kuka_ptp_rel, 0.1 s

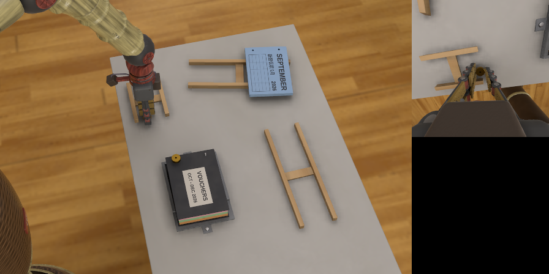R joints -30 43 33 78 0 26 36, 553 300 25, -1 0 -100, -12 -99 0, 23. Torso joints 392. Base. Camera 481 -736 1455, 13 54 -83, 97 -24 -1

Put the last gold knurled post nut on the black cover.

PTP_REL {A1 0.00, A2 -0.79, A3 -0.08, A4 0.49, A5 -0.01, A6 0.38, A7 0.01}
GRIP(13.9)
